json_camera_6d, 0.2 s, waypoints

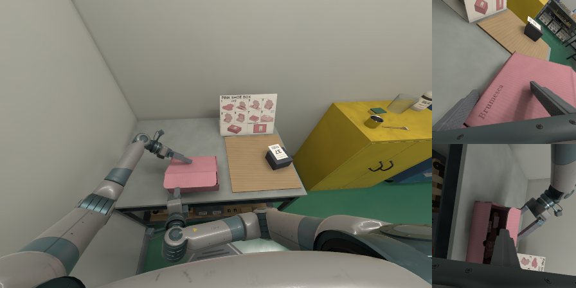R -180 216 669, -22 -32 92, -3 -94 -34, 0. L -183 88 864, 74 39 55, 54 13 -83, 124. Base. Head -8 50. Camera 835, 0 -64 -77
{"right": {"position": [-0.180, 0.216, 0.669], "rotation": [-0.975, 0.103, -0.198, -0.031, -0.941, -0.336], "gripper": 0.000}, "left": {"position": [-0.183, 0.088, 0.864], "rotation": [0.395, -0.912, 0.110, 0.541, 0.134, -0.830], "gripper": 0.124}, "base": [0.000, 0.000, 0.000], "head": [-0.141, 0.873]}

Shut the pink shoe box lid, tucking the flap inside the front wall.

{"right": {"position": [-0.180, 0.224, 0.687], "rotation": [-0.974, 0.123, -0.189, -0.024, -0.890, -0.455], "gripper": 0.000}, "left": {"position": [-0.183, 0.089, 0.865], "rotation": [0.399, -0.911, 0.108, 0.542, 0.139, -0.829], "gripper": 0.124}, "base": [0.000, 0.000, 0.000], "head": [-0.141, 0.873]}
